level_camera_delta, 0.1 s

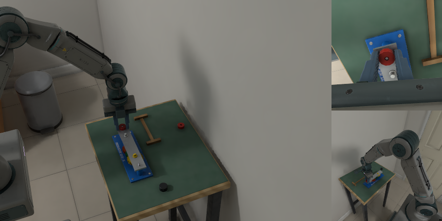R -180 948 1000, 0 100 0, 98 0 19, 25. Base. Camera 1014, -1 66 75, 100 2 0

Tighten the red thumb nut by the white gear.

R499501499500553500475 B500500500
